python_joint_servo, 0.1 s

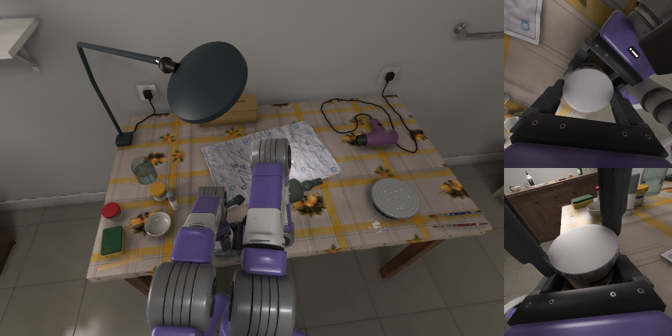R joints 67 58 -20 122 87 80 -20, 248 -354 19, 86 37 -34, 40 -92 0, 80. L joints -71 86 -11 59 4 54 118, 246 -355 70, 0 0 -100, -80 61 0, 85. Torso joints 215. Camera 1 -68 897, 25 -56 -79, -91 -41 0
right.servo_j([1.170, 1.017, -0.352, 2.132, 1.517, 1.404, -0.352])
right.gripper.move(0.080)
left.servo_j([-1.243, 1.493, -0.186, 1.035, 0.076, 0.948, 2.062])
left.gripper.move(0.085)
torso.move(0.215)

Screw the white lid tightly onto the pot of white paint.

right.gripper.move(0.070)
left.servo_j([-1.242, 1.500, -0.186, 1.033, 0.076, 0.944, 2.062])
left.gripper.move(0.077)
